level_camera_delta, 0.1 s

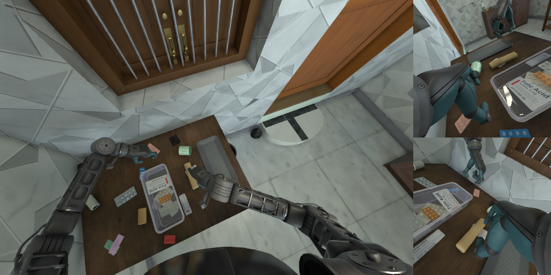R -53 721 55, -14 98 -13, -64 1 77, 23, tips 17 20 106, 17 73 108, 6 43 74, -10 40 66. L -315 736 155, 7 97 -22, -93 -2 -37, 30, tips 16 -16 107, 16 -78 108, 6 -44 74, -10 -40 66. Base. Head -6 69. Camera 1604, 0 93 36, 100 0 0

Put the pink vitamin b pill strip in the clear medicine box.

R500500500500500500501t500500500i500500500m500500500r500500499 L481500545500468501499t500500501i500500500m500500500r500500499 B500500500 E500500
